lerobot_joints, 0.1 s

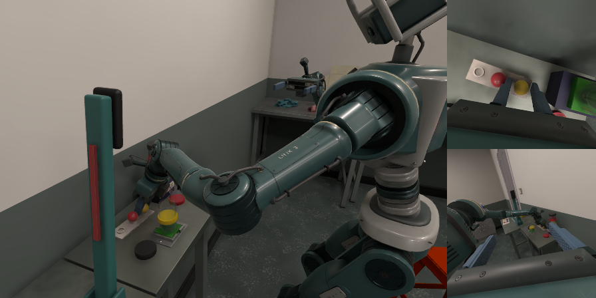R joints 24 20 7 130 -74 85 -25, 346 -98 1163, 5 100 -7, 100 -5 -1, 110. L joints 40 60 -47 90 -131 70 48, 535 426 847, 39 15 -91, 38 -93 0, 39. Torso joints 402. Base. Camera -34 788 1301, 56 -74 -38, -79 -62 4
{"right_j1.pos": 23.9, "right_j2.pos": 20.0, "right_j3.pos": 7.1, "right_j4.pos": 129.6, "right_j5.pos": -74.4, "right_j6.pos": 85.0, "right_j7.pos": -25.3, "right_grip.pos": 100, "left_j1.pos": 40.2, "left_j2.pos": 59.7, "left_j3.pos": -47.2, "left_j4.pos": 90.4, "left_j5.pos": -130.6, "left_j6.pos": 70.1, "left_j7.pos": 47.7, "left_grip.pos": 36, "t1.pos": 401.7, "forward.pos": 0.0, "left.pos": 0.0, "turn_left.pos": 0.0}

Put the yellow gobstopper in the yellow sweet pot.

{"right_j1.pos": 23.9, "right_j2.pos": 20.0, "right_j3.pos": 7.1, "right_j4.pos": 129.6, "right_j5.pos": -74.4, "right_j6.pos": 85.0, "right_j7.pos": -25.3, "right_grip.pos": 100, "left_j1.pos": 40.2, "left_j2.pos": 59.7, "left_j3.pos": -47.2, "left_j4.pos": 90.4, "left_j5.pos": -130.6, "left_j6.pos": 70.1, "left_j7.pos": 47.7, "left_grip.pos": 22, "t1.pos": 401.7, "forward.pos": 0.0, "left.pos": 0.0, "turn_left.pos": 0.0}
